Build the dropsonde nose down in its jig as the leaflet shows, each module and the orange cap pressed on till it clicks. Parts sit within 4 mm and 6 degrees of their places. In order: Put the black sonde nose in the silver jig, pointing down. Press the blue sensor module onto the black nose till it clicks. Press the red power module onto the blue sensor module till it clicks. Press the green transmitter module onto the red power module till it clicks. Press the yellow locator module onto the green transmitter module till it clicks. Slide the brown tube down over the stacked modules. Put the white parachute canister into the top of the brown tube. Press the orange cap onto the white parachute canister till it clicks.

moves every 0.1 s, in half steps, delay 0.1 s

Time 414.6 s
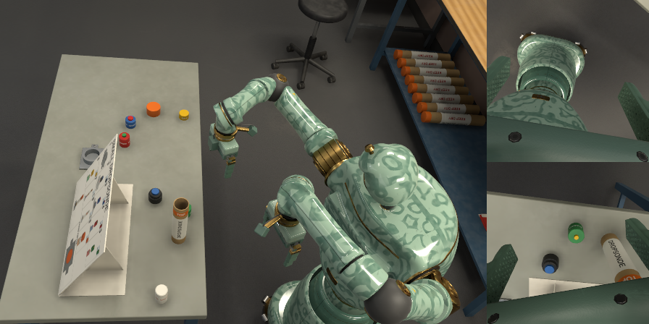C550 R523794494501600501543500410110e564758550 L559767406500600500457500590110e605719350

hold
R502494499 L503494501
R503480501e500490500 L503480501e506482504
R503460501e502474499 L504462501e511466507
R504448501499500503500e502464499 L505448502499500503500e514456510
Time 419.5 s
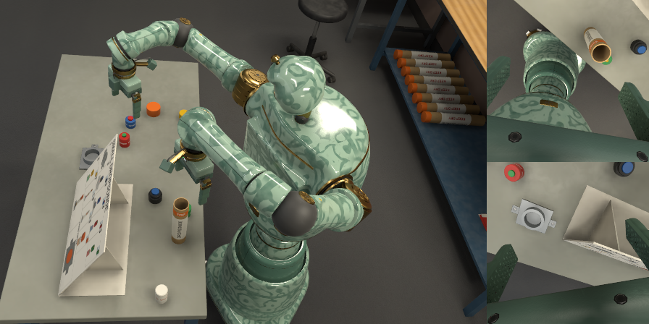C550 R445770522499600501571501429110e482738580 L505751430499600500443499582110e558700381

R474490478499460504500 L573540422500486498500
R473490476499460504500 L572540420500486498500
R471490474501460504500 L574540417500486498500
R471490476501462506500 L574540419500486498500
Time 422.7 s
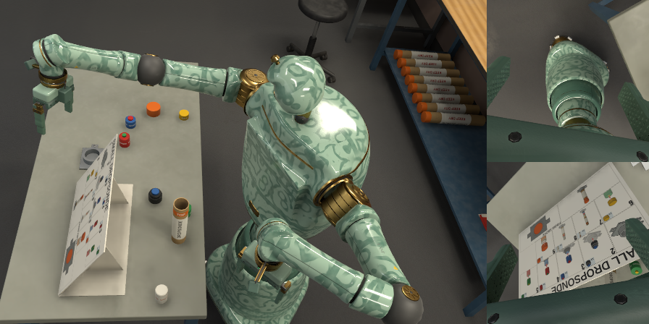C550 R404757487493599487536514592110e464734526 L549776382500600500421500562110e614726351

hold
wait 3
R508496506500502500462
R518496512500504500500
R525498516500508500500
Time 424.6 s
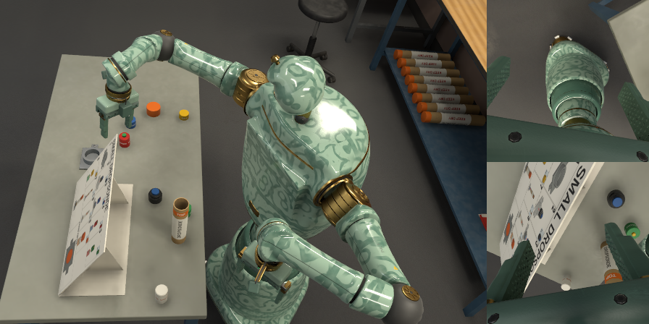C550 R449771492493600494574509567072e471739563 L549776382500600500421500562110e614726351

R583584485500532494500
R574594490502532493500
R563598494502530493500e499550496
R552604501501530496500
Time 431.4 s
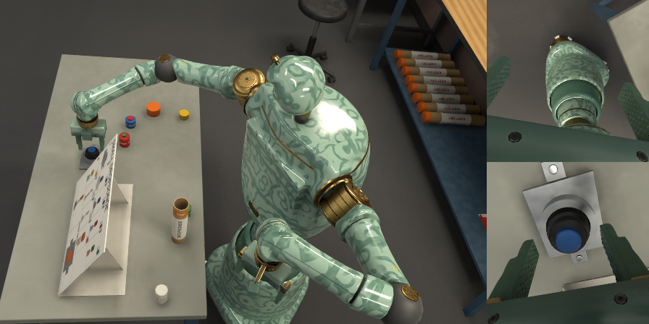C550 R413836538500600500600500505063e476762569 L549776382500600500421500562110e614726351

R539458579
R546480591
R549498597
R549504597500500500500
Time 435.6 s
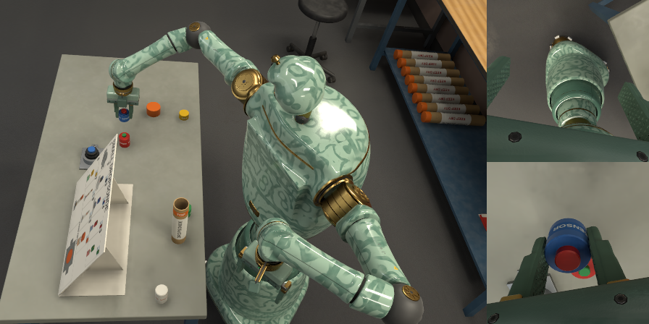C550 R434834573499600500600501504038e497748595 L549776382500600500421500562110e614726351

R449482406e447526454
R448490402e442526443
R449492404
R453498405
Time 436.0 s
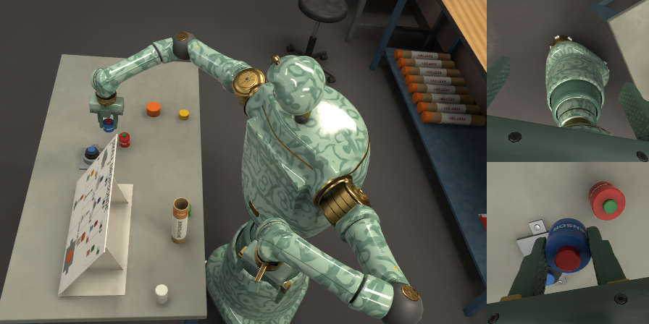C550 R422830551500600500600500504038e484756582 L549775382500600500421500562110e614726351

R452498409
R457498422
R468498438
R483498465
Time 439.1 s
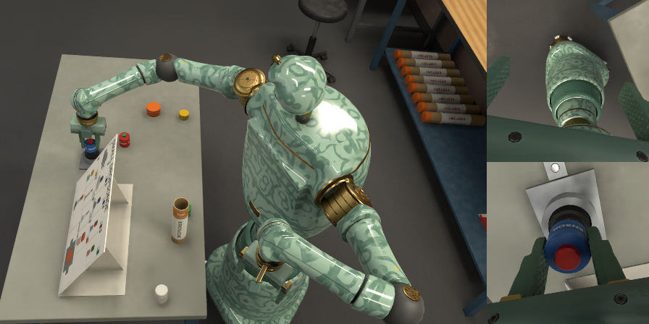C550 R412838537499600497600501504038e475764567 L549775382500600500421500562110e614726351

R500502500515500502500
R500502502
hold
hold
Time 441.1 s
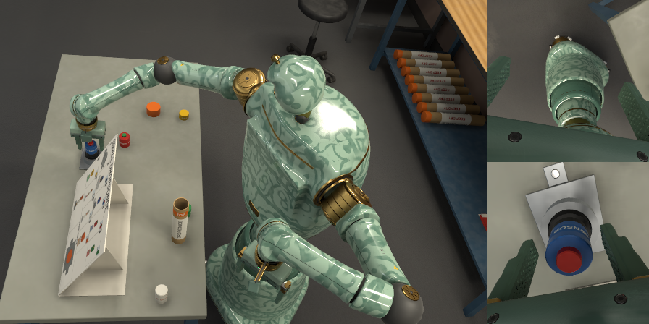C550 R412840537500600507600500504064e474765564 L549775382500600500421500562110e614726351

R502464501
R505432505
R522418521498500500500
R542432543496500499500
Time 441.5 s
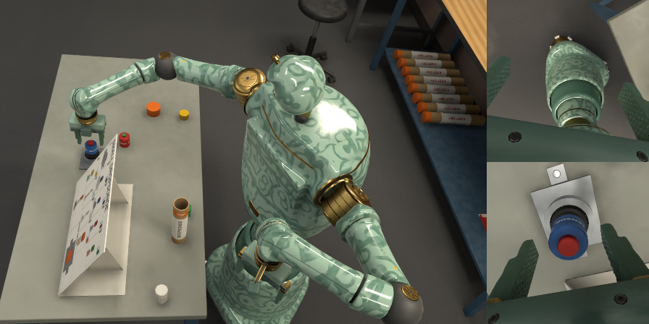C550 R413831537499600507600500504064e474762567 L549776382500600500421500562110e614726351

R562468565494500500500
R573504576
R576534578496500499500
R570548573494500500500
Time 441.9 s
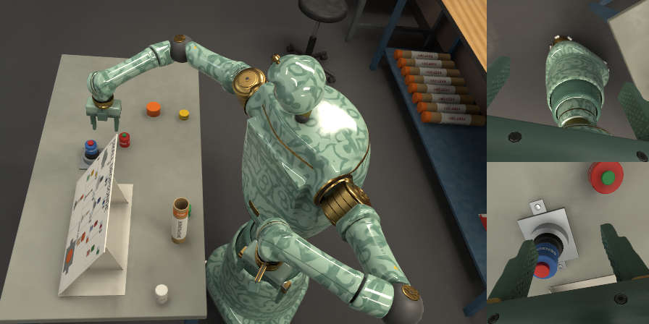C550 R425826550499600504600501504064e484755583 L549775382500600500421500562110e614726351

R558550559
R544542544496500499500
R525526525
R509508510
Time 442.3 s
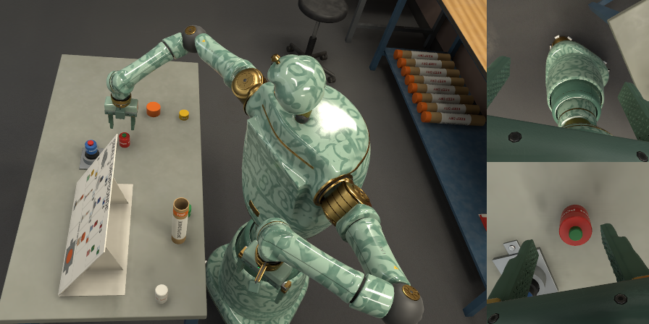C550 R437836562499600500600501504064e495750593 L549775382500600500421500562110e614726351

hold
hold
R503520487
R504542476
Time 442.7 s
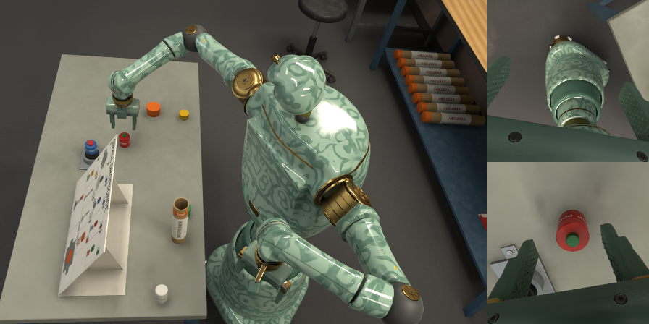C550 R437836562499600500600501504064e495750593 L549775382500600500421500562110e614726351

R503558479
R502562491
R501556498
R500546502500500500460
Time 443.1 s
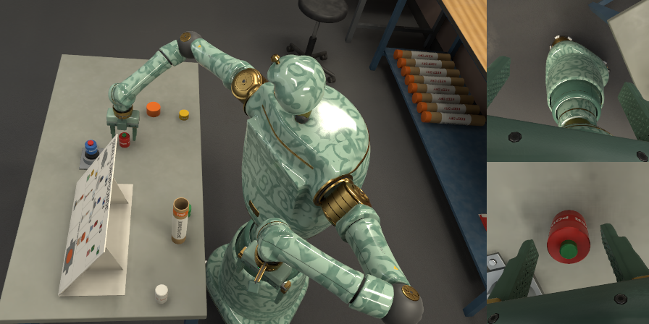C550 R437848559500600500600500504064e492755590 L549776382500600500421500562110e614726351

R500528500500500500460
R500512500500500500460
R500508500500500500490
R500508500500500500490
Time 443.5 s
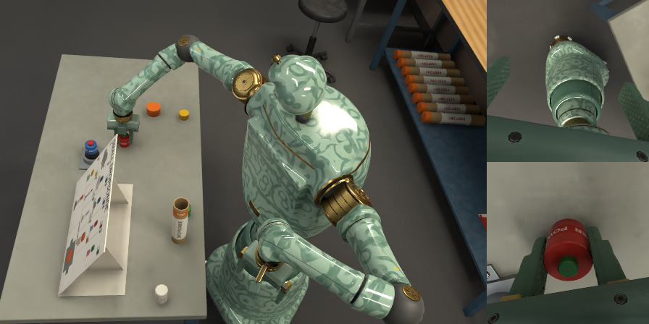C550 R437852559500600500600500504038e490758588 L549776382500600500421500562110e614726351

R502508500500500502490
hold
hold
hold
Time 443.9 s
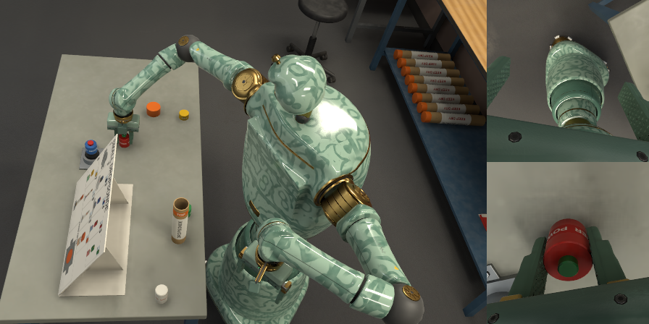C550 R437852559499600501600501504038e490758588 L549776382500600500421500562110e614726351

R500482498
R494452493
R483422484
R477410475 L502500500
R466412465
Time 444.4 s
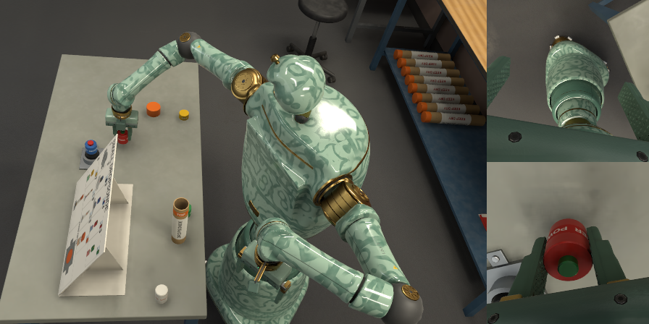C550 R435841557499600501600501504038e491754590 L549775382500600500421500562110e614726351

R458418457e476490479
R452430448
R444438444
R441458439
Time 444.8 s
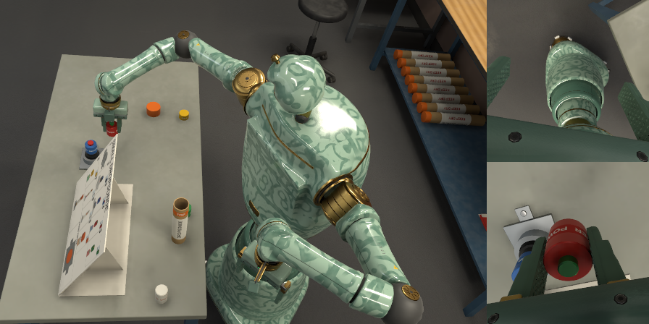C550 R426825547499600501600501504038e484754583 L549776382500600500421500562110e614726351

R439474437
R444492444498500500500
R459504459
R478506477
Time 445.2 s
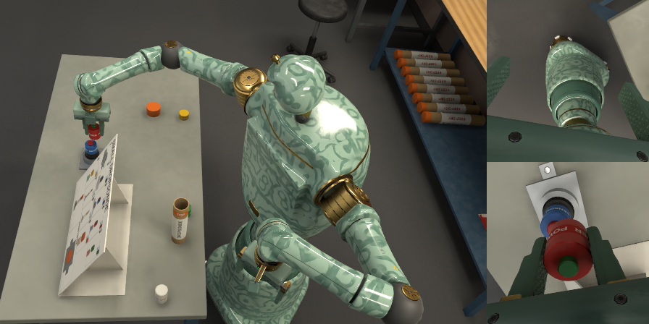C550 R415821536500600500600500504038e477756573 L549776382500600500421500562110e614726351

hold
hold
hold
hold
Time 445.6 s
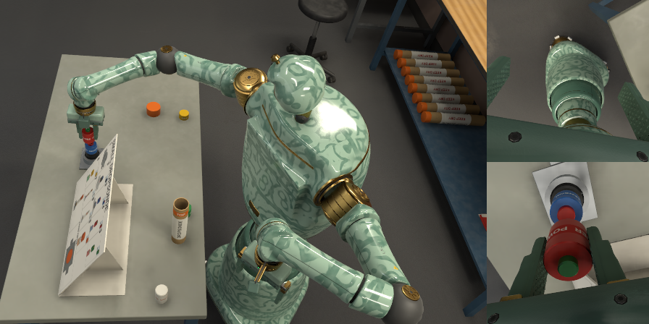C550 R412822533499600500600501504038e475757569 L549776382500600500421500562110e614726351

R499516511
R499532521
R501536518
R500530508
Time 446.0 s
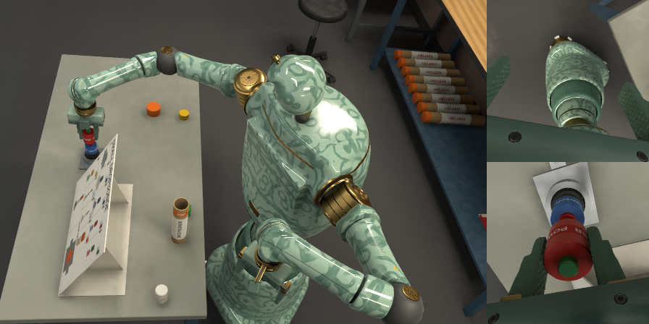C550 R412826536500600500600500504038e475759569 L549776382500600500421500562110e614726351

R500526502
R500526500
R500532502
R500538502
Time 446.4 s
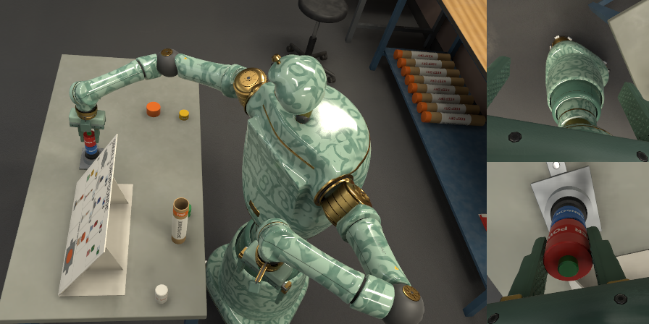C550 R412830536499600500600501504038e475761568 L550776381500600500421500562110e614726351

R500534502
R500530502
R500518502
R500506502502500500526
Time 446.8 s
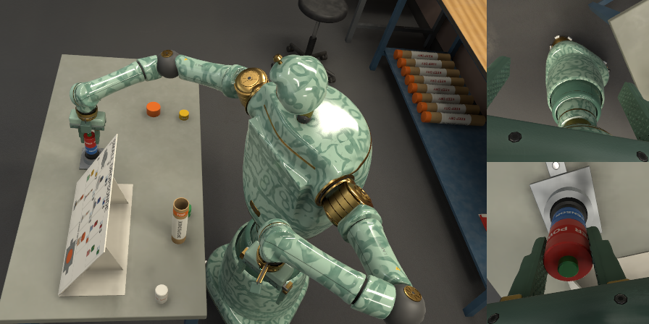C550 R412830536499600500600501504038e475761568 L550776381500600500421500562110e614726351

R500502502
R500500502
hold
hold
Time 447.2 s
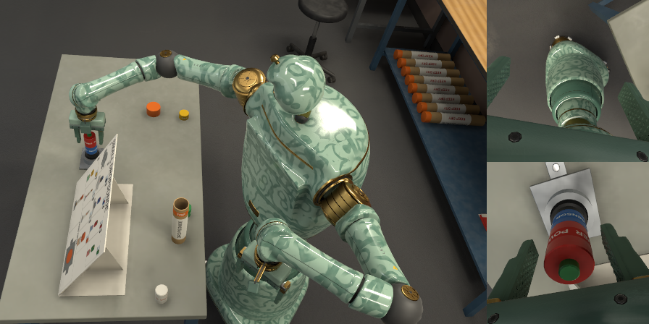C550 R412831537500600501600500504064e475761568 L549776382500600500421500562110e614726351

hold
hold
hold
hold
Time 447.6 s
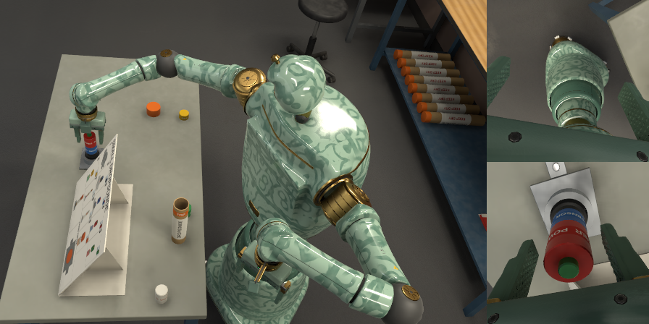C550 R412831536500600501600500504064e475761568 L549776382500600500421500562110e614726351

R500466500
R502432501
R516410504
R531410509
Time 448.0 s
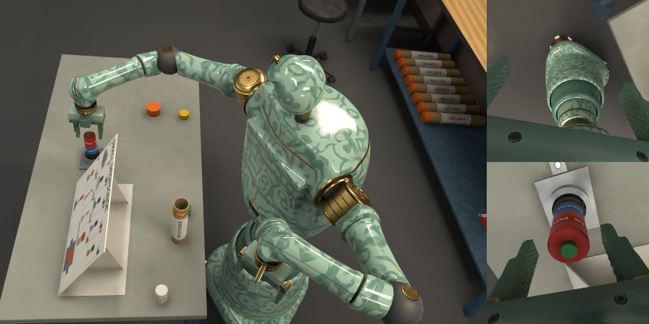C550 R413819537499600501600501504064e476756572 L549776382500600500421500562110e614726351

R559442514
R587476517
R607508514
R611522507
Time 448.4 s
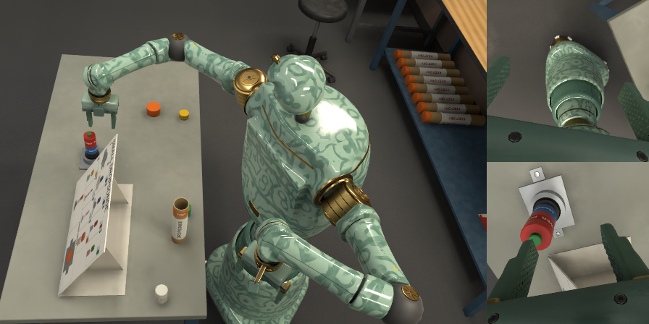C550 R426812539498600501600502504064e482752581 L549776382500600500421500562110e614726351

R613532496
R610536486
R608540477
R606540469
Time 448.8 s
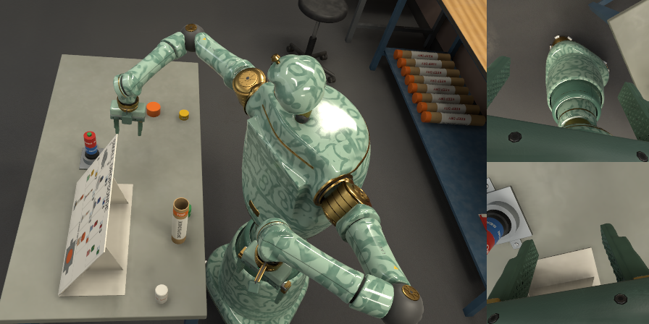C550 R451819537498600501600502504064e494748593 L549776382500600500421500562110e614726351

R601538460
R599538452
R593536443
R587532437
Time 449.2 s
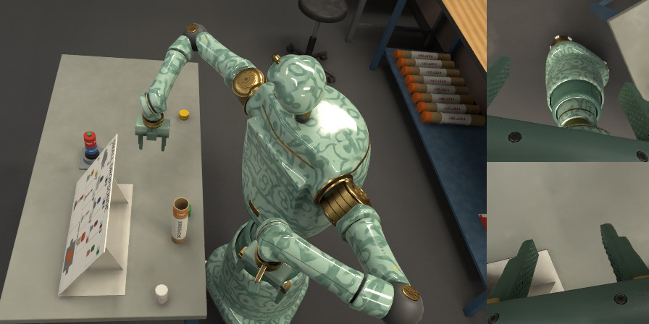C550 R469826529499600501600501504064e495749593 L549776382500600500421500562110e614726351

R581530428499500496500e456536457
R577528421
R571524416
R569522412
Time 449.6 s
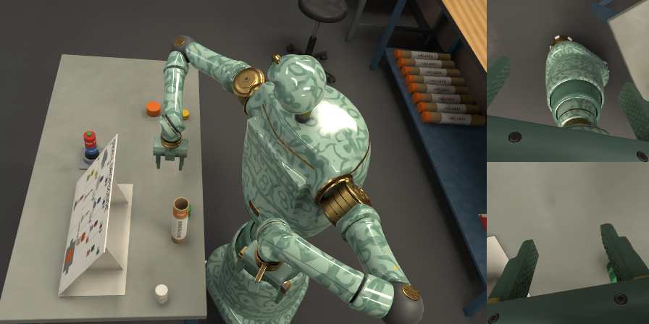C550 R485832513500600500600500504064e486757585 L549776382500600500421500562110e614726351

R561518408
R555516408
R545512418
R533508436
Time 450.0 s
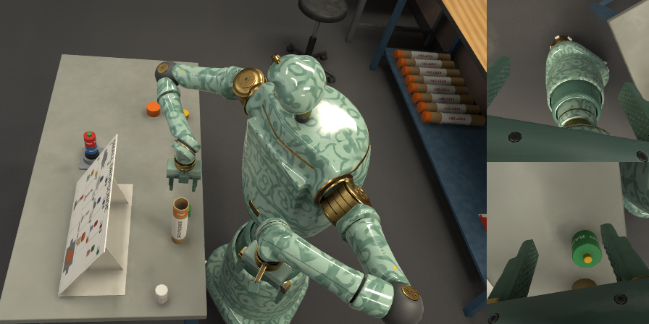C550 R497836494499600500600501504064e476769565 L549776382500600500421500562110e614726351

R520504464
R507500488
hold
hold
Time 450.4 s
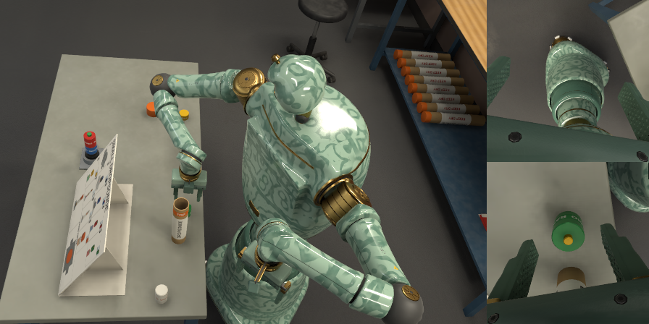C550 R500837488499600500600501504064e473774554 L549776382500600500421500562110e614726351

R500500500
hold
R499510494
R497528480
R497544478
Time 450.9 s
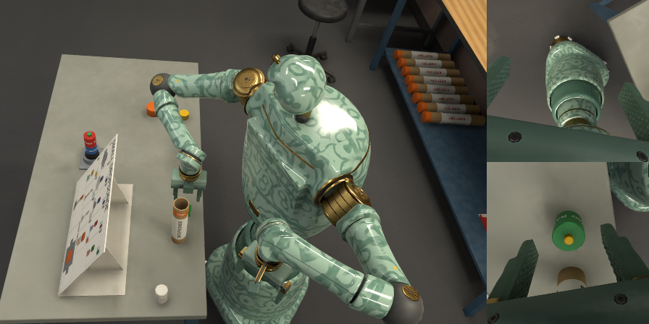C550 R500838487499600500600501504064e473775552 L549776382500600500421500562110e614726351

R498554486
R501554496
R500550500
R500534500500500500460
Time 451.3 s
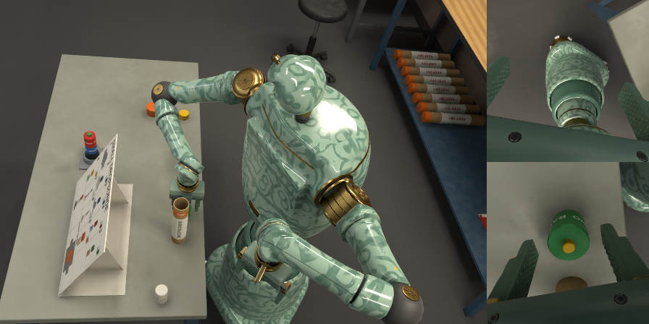C550 R500848484500600501600500504064e475780550 L549776382500600500421500562110e614726351

R500518500500500500460
R500504500498500500460
R500500500498500500461
hold
